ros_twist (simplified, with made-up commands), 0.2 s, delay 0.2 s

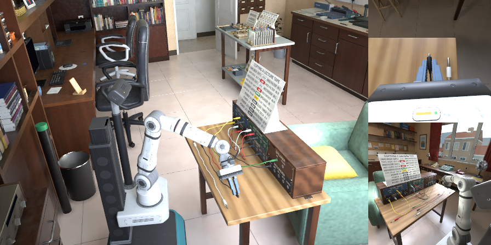R 517 -344 816, 18 -62 -76, -96 -27 -1, 10. Camera 257 -1567 1862, 3 88 -47, 100 -7 -7

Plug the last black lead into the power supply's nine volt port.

twist: {linear: {x: 0.067, y: 0.136, z: 0.011}, angular: {x: -0.01, y: 0.00, z: 0.72}}
gripper: {position: 0.000}
